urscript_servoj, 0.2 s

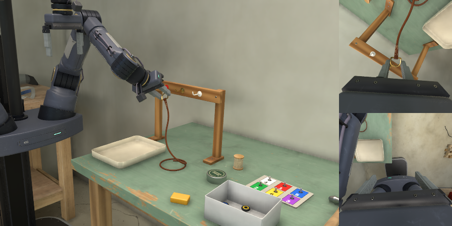R joints -49 22 -7 73 -12 99 42, 377 -15 427, 0 0 -100, 0 -100 0, 110. L joints -30 51 -23 73 -59 84 -31, 579 267 265, 9 84 -54, -88 -19 -44, 31. Torso joints 527. Camera 1330 -682 523, -58 77 -26, 79 61 2
servoj([-0.8517, 0.3839, -0.1244, 1.2760, -0.2144, 1.7194, 0.7249]) # right
rq_move(0) # right
servoj([-0.5174, 0.8826, -0.3935, 1.2722, -1.0372, 1.4581, -0.5464]) # left
rq_move(184) # left
set_torso([0.527])

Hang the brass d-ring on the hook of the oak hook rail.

servoj([-0.5230, 0.8800, -0.4108, 1.3106, -1.1034, 1.4691, -0.6632]) # left
rq_move(255) # left
